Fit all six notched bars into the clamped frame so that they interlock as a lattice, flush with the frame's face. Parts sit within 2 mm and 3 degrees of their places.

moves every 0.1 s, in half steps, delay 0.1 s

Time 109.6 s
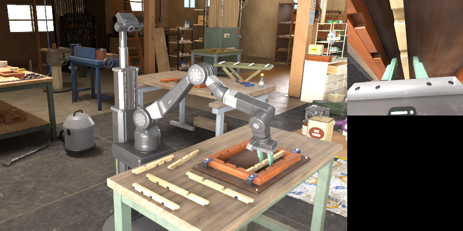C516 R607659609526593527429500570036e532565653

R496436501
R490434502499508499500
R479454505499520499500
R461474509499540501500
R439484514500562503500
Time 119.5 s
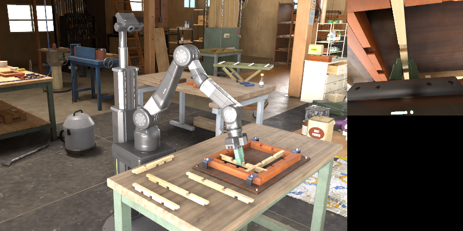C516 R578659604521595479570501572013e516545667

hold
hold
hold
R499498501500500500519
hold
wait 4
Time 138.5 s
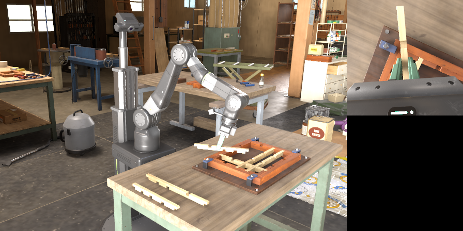C516 R556645614473596509532500595013e512543667

R627508506500552497500
R612508505500546497500
R591508504500538497500
R557516502500526497500
R528526500499512499500
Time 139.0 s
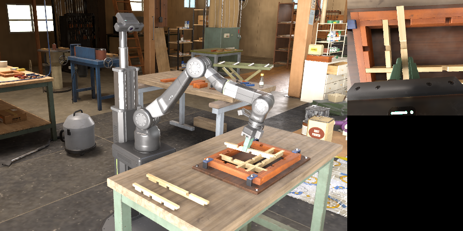C516 R586647615479596518567500574013e530558662

R507526498500504500500
R500522500
R496512499
R497504500
hold
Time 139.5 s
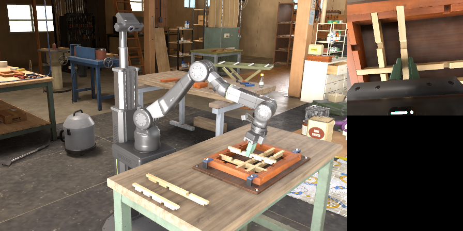C516 R588653615480596519570500572013e534562661

hold
hold
hold
R496498499
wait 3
R497500500
R497504500
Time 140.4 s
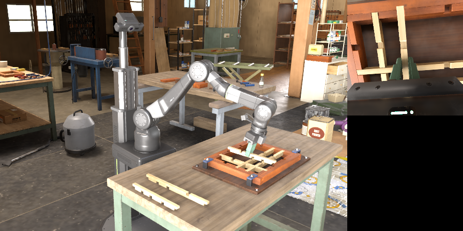C516 R588653615480596519570500572013e534562660

R497508500
R497510500
R497510500499500499500
R499508501
R497506503
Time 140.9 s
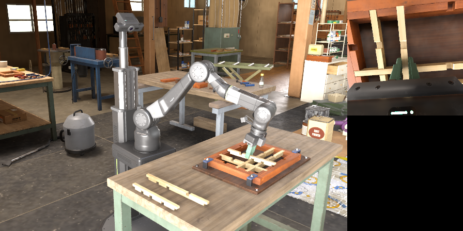C516 R587656615480596519570500572013e534563660

R494506503
R493506504
R493506504
R494508503501500501500
R496512501503500503500
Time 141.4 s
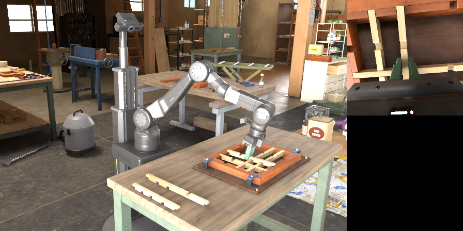C516 R587657616481596518570500572013e534562660

R497514500504500504500
R499520501
R499524501
hold
hold
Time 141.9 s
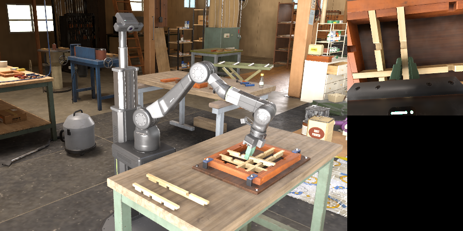C516 R587657616480596520570500572013e535564659

hold
hold
R499516499
R500512500500500500500
R499506501
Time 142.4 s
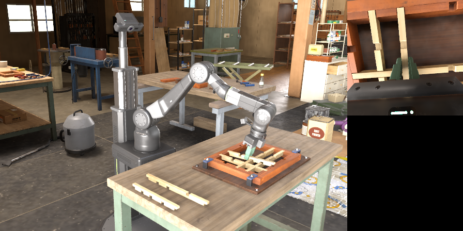C516 R587657616479596520570500572013e535564659

R499502501499500499500
R499496501
hold
R496496501
R496500501500500500500
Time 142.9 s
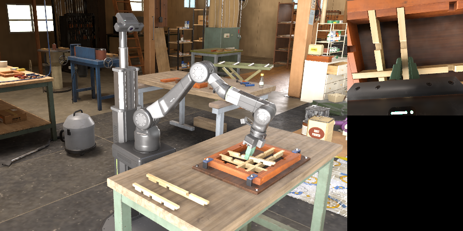C516 R587657616480596519570500572013e535563660

R497506503
R499510501501500501500
R500510500
R501510499
R501514499
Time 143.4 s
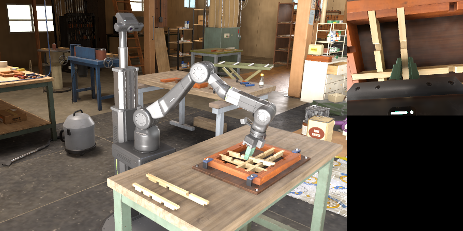C516 R587658616479596520570500572013e535564660

R501520499
R501522499500500500500
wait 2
R501520499
R501516499
R501512499
R501506499
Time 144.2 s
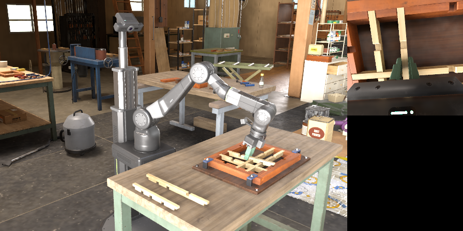C516 R587658616479596520570500572013e535564659

R501502499
R500498500499500499500
R499496499
R497498500
R499502501500500500500
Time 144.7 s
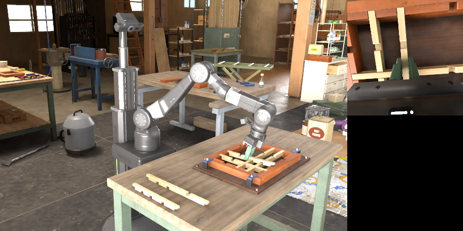C516 R587658616479596520570500572013e535564660

R499506501501500501500
R500508500503500503500
R501510499
R503510497
R503516497
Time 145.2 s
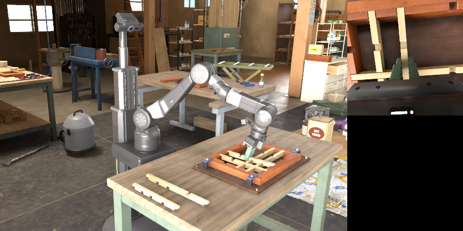C516 R587658616477595521570501572013e536565659

hold
R501518499
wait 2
R501516499
R500512497500500500500
R499508499
R499512499501500501500
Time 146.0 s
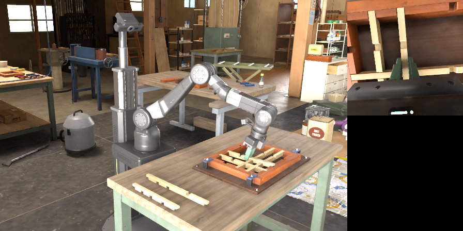C516 R587658616477595522570500572013e536565659

R500514500
R500518500
R500518500501500501500
hold
hold
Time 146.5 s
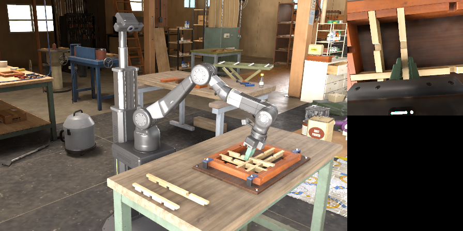C516 R587659616476594523570500571013e537566658

hold
R497520500
R497524500
R497526500
R496528501
R497530503
R497532503
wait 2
R500500500
hold
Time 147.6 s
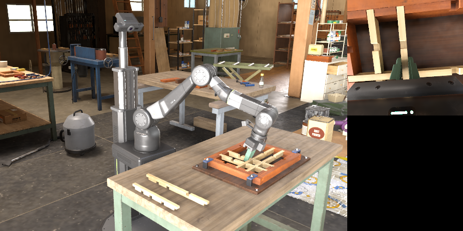C516 R587660616476594523570500572013e537567658

hold
hold
hold
hold
R499498501
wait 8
R499498501500500500519
hold
hold
hold
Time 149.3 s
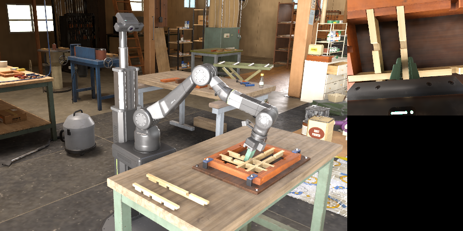C516 R587660616476594523570500572013e537566658

hold
hold
R497494500500500500504
R496480499
R496460499
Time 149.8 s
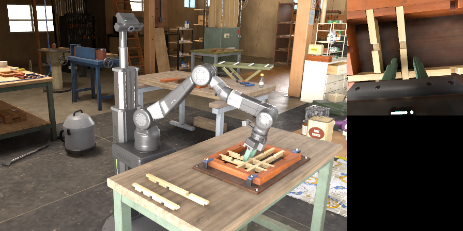C516 R587660616476594523570500572036e537566658

R496436499
R487434496497500497500
R469454489496500496500
R442474480494498492500
R415484467490498487500
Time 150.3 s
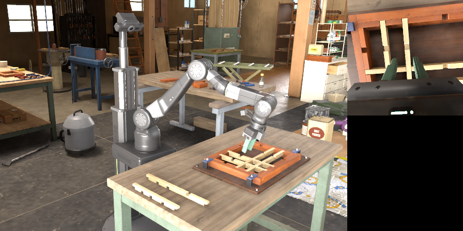C516 R584647615477595521570501571036e531560660

R392486459486500486500
R382488455486500486500
R380490454484500485500
R380490454484500485500
R380492457484498485500
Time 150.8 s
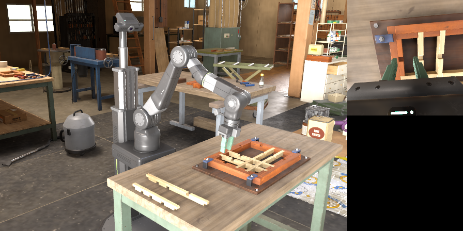C516 R556644604490599510569500572036e510544663

R382494455484498485500
R380494454484500485500
R380496454484500485500
R382498455484500485500
R382500455484500485500
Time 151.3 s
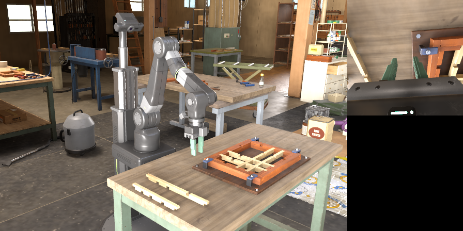C516 R524642591506600495569499573036e489535666

R380502457484500485500
R382504455484500485500
R388504458486500486500
R402502463487498490500
R426502473490498493500
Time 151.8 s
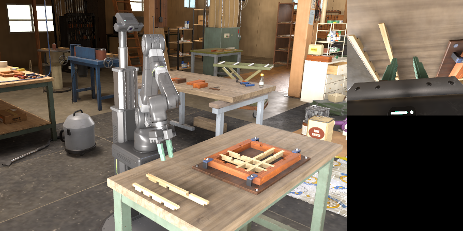C516 R492643579521596482569499573036e474532665

R457500484494500494500
R480500495
R494500500
hold
hold
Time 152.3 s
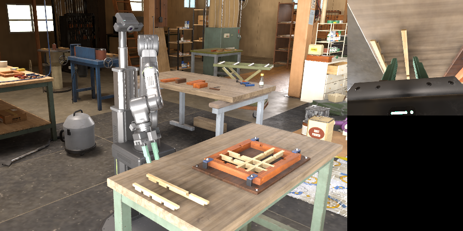C516 R480644574525594477568499573036e470533662

hold
hold
hold
R504500504
hold
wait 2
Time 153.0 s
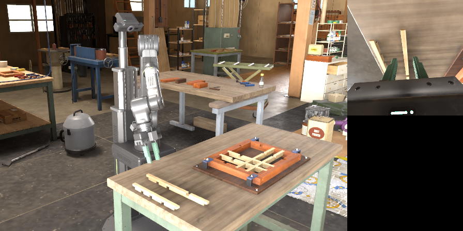C516 R481644575525594477568499573036e470533662

R504500499
R513504490
R532514473
R550526454
R568534438
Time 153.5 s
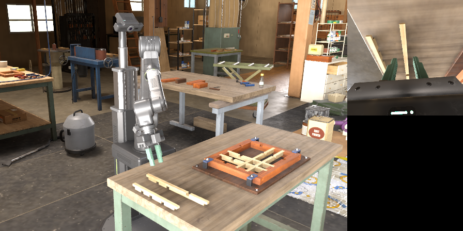C516 R486646570525594477568499573036e472534659

R575538431
R568538438497500500500
R554538452
R532544473
R514550488
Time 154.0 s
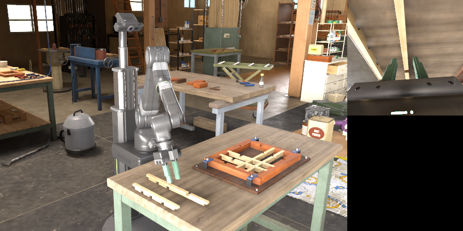C516 R503657554525594477568500573036e481544643

R504540499
R501524501499500499464
hold
hold
hold
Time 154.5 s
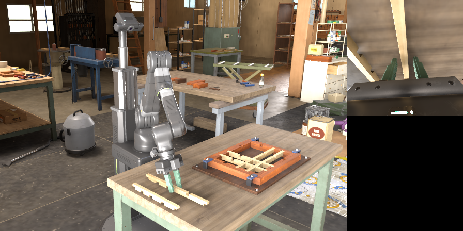C516 R504665553525594477568500573034e484549637

R500498503
hold
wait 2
R500484503
R499466501
R499440501
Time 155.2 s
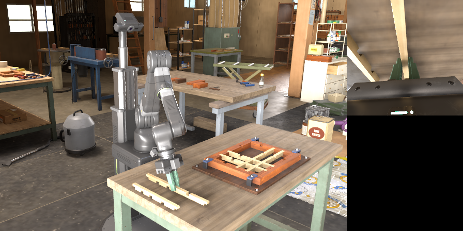C516 R504664553525594477568500573013e483548638

R501424504
R509428511500496500500
R520446519500490500500
R545470540501476501500
R570484562501464501500
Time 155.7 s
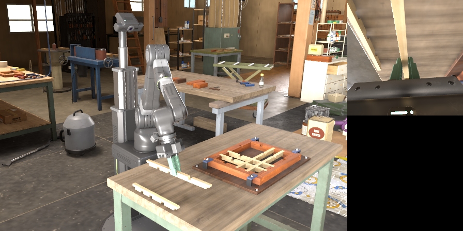C516 R506648555526594477566500576013e482542646

R588490579500456500500
R595490589500450500500
R598492592500446500500
R599494593501446499500
R599496593501448499500
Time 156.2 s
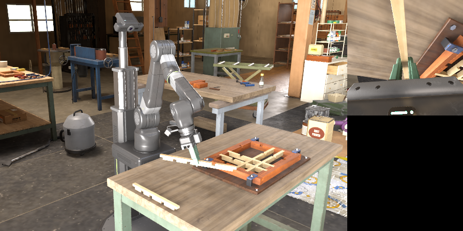C516 R529645576532594490529501596013e488538656

R598496592501448499500
R598498592500446500500
R596500590500446500500
R595502592500448500500
R595504592501448499500
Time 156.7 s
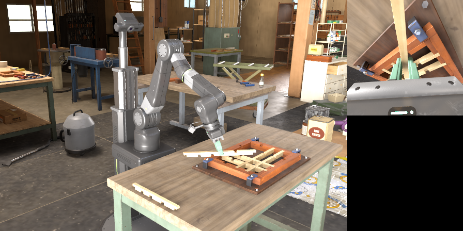C516 R556645600532594507479500598013e497538663

R593506590501448499500
R592506586500448500500
R579504576500454500500
R563506564501464499500
R539516540501478499500
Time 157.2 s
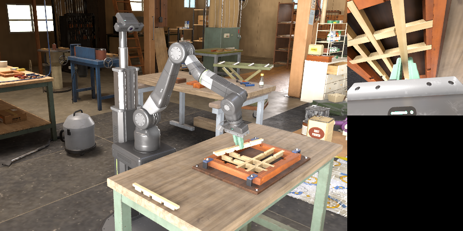C516 R581647624525595521436500577013e511542668

R519524518500490500500
R504526504
R497522500
R497512500
R497502500
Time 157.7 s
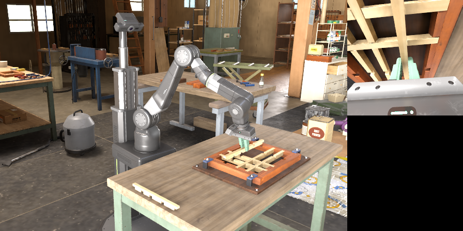C516 R587653629523594524428499570013e516545668

hold
hold
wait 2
R496498499
hold
hold
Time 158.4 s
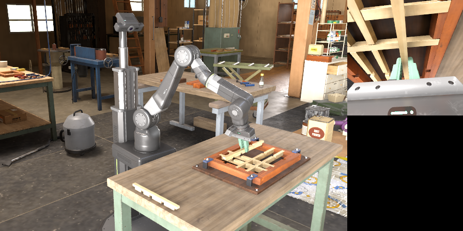C516 R586653629523594524428500570013e516545668

hold
R497500500
R497504500
R499508501
R499510501
R499510501
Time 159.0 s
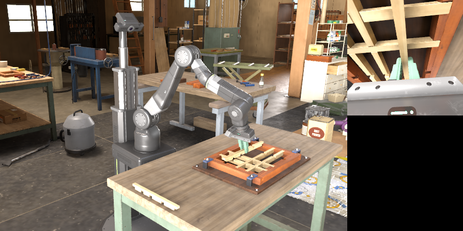C516 R586655629523594524428500570013e517546668

R499508501
R499508501
R500508503
R501506504
R503506506501500499500
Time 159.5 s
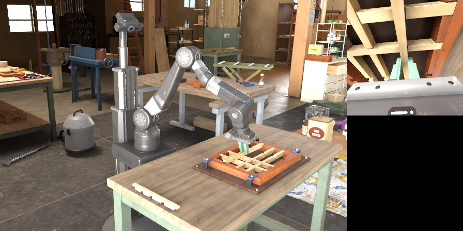C516 R586657629522595524428500570013e518546667

R501508504
R499510501503500497500
R497510500
R497510500
R497510500
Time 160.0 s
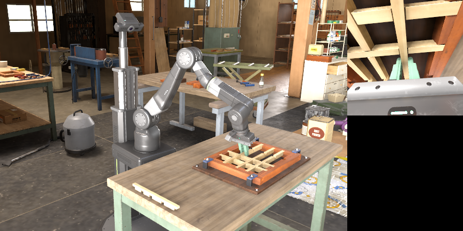C516 R587659629523594525428499570013e519547666

R497510500
hold
hold
R499498501500500500500
hold
hold
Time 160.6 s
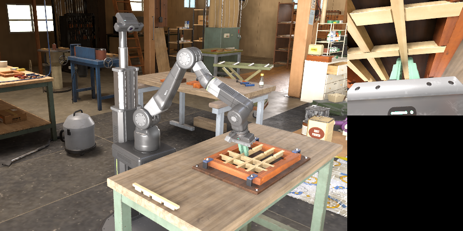C516 R587660629524594525428500570013e519548666

hold
R497498500500500500519
hold
hold
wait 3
R499496501500500500504
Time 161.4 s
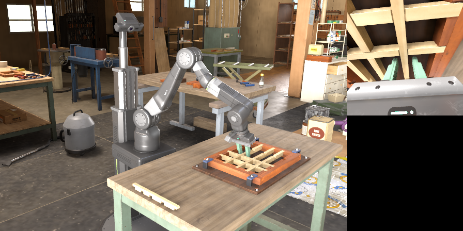C516 R587660629524594525428500570032e519548666

R499486501
R497470500
R496444499
R490432496500502500500
R479448488500508500500
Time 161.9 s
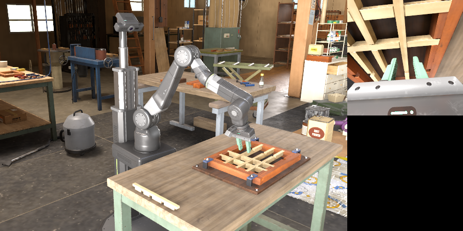C516 R586651629524594525428500570036e516545668

R459470474500516500500
R430484457501526499500
R409488442501534499500
R398490435500538500500
R394490434500540500500
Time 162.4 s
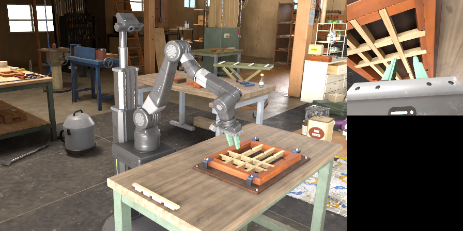C516 R570644618529594520446499584036e505539668

R393492433500542500500
R391492431499542501500
R394494431499540501500
R393496432500540500500
R393496432500542500500
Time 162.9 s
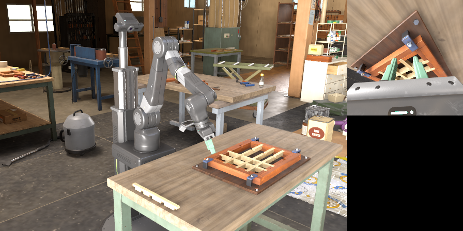C516 R541643599535593507482499598036e490535666

R391496431499542501500
R391498431499540501500
R393500432499540501500
R393502432500542500500
R393502432500542500500
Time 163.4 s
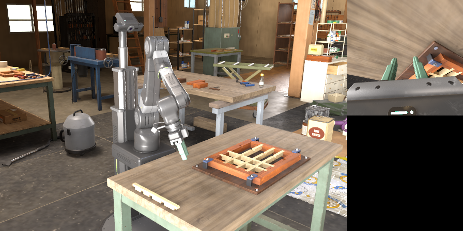C516 R511642580535593493521499598036e480534661

R391504431499542501500
R390504433497540500500
R391506434497540500500
R397504437499540501500
R411504445499534501500
